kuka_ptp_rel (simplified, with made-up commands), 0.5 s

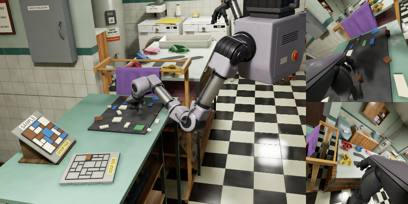R joints 65 23 87 23 -115 -1, 611 -426 402, 0 0 -100, 100 0 0, 96, tips 15 -12 123, 26 105 124, 5 106 125, -16 106 122, -40 102 103. L joints 15 19 104 27 -81 -11, 544 338 51, 0 1 -100, -96 28 0, 8, tips 15 -28 109, 22 -59 110, 5 -44 63, -12 -42 56, -28 -39 51. Torso joints 789. Base. Camera -742 1270 783, 72 -58 -39, -65 -76 -7

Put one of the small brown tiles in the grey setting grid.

L: PTP_REL {A1 -10.47, A2 25.77, A3 -0.65, A4 26.41, A5 13.96, A6 -2.43}
L: GRIP(0.0)
